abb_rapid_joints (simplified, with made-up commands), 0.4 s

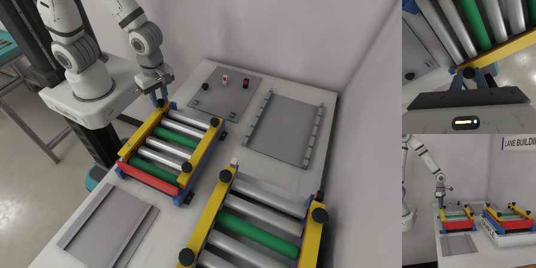R joints -5 6 140 0 34 -156, 373 29 977, 0 0 -100, -33 -94 0, 28. Torso joints 522. Base. Camera 797 -386 1501, -34 53 -78, 86 51 -3
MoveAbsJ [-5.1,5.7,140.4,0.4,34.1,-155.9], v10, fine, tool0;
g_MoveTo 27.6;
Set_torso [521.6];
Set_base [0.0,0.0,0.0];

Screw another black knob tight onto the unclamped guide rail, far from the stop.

MoveAbsJ [-5.4,5.7,140.2,-0.2,34.4,-101.5], v10, fine, tool0;
g_MoveTo 0.0;
Set_base [-0.2,0.0,0.0];
